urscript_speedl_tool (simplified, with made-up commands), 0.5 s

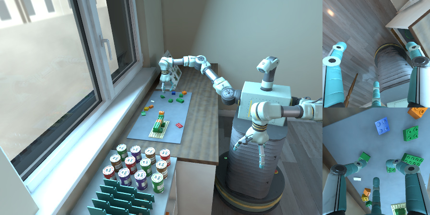R -7 750 1537, 0 100 0, 50 0 -87, 53, tips 0 -35 146, 30 17 146, -30 17 146. L 396 712 713, 0 100 0, -90 0 45, 142, tips 0 82 147, 71 -41 147, -71 -41 147. Base. Camera 841, -4 51 86, 100 7 0

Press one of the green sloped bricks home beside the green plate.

right: speedl(in_tool([-0.022, -0.050, 0.000, 0.01, 0.00, -1.70]), a=5)
right: rq_move(159)
right: set_thumb([0.000, -0.002, 0.000])
right: set_index([0.002, 0.000, 0.000])
right: set_middle([-0.002, 0.000, 0.000])
left: speedl(in_tool([0.000, 0.000, 0.000, 0.00, 0.00, 0.00]), a=5)
left: rq_move(0)
left: set_thumb([0.000, 0.000, 0.000])
left: set_index([0.000, 0.000, 0.000])
left: set_middle([0.000, 0.000, 0.000])
set_base([0.000, 0.000, 0.000])
